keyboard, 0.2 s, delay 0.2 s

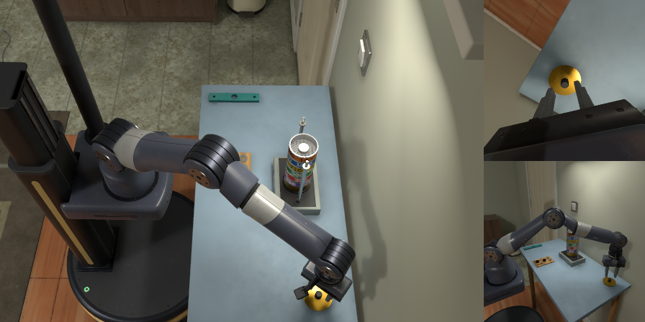R 210 1226 393, 0 100 0, -80 0 61, 40. Base. Camera 1284, 1 84 54, 100 -1 0

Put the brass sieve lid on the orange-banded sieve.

> f12 s1
